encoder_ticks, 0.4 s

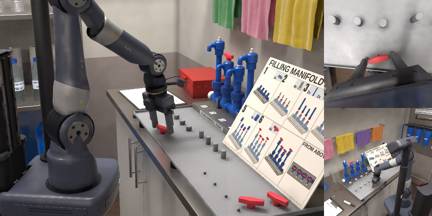R joints -42 9 116 1 45 -5, 299 219 67, 12 12 -99, 72 -70 0, 70. Torso joints 485. Base. Camera 473 -1126 580, -12 94 -31, 99 13 -1
1572,2150,3368,2060,2561,1994,70,485,0,0,2048

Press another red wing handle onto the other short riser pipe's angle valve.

1573,2155,3367,2060,2556,1993,70,485,0,0,2048
